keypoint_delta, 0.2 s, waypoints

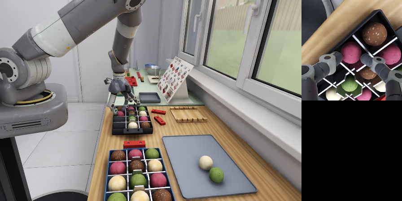R -145 404 864, 1 100 2, 60 -2 80, 34, tips 0 -30 176, 30 121 161, 0 27 178, -30 121 161. Base. Camera 462, 2 37 93, 100 -5 0

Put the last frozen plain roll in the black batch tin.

R500500500497500496503500504t500500500i500503497m500501500r500504497 B500500500
